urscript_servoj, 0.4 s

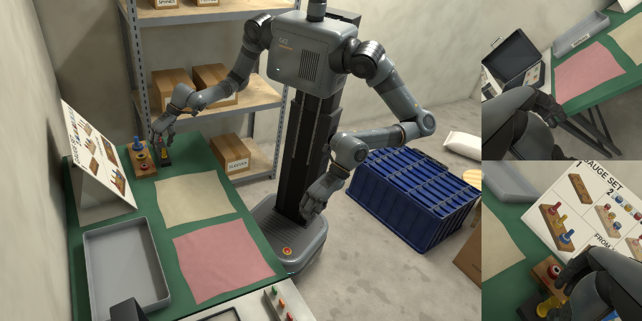R joints -11 25 -6 116 7 -64 27, 504 -341 89, 6 0 -100, 98 -20 6, 28, tips 17 24 124, 25 69 124, 6 69 124, -13 40 66. L joints -19 50 -7 131 32 -60 20, 449 310 130, 1 0 -100, -98 21 -1, 56, tips 17 -11 124, 27 -82 125, 6 -83 125, -13 -40 67. Torso joints 741. Base. Camera 1216 589 915, -63 -47 -62, -63 77 5
servoj([-0.1843, 0.4310, -0.1060, 2.0209, 0.1172, -1.1189, 0.4693]) # right
rq_move(181) # right
set_thumb([0.017, 0.024, 0.124]) # right
set_index([0.025, 0.069, 0.124]) # right
set_middle([0.006, 0.069, 0.124]) # right
set_ring([-0.013, 0.040, 0.066]) # right
servoj([-0.3305, 0.8767, -0.1220, 2.2875, 0.5633, -1.0428, 0.3448]) # left
rq_move(107) # left
set_thumb([0.017, -0.011, 0.124]) # left
set_index([0.027, -0.082, 0.125]) # left
set_middle([0.006, -0.083, 0.125]) # left
set_ring([-0.013, -0.040, 0.067]) # left
set_torso([0.741])
set_base([0.000, 0.000, 0.0000])

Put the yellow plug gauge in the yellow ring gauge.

servoj([-0.1939, 0.4092, -0.1254, 1.9463, 0.0872, -1.0366, 0.4713]) # right
rq_move(218) # right
set_thumb([0.017, 0.033, 0.124]) # right
set_index([0.025, 0.063, 0.124]) # right
set_middle([0.006, 0.061, 0.125]) # right
set_thumb([0.017, -0.010, 0.124]) # left
set_index([0.027, -0.083, 0.125]) # left
set_base([0.000, 0.000, 0.0004])
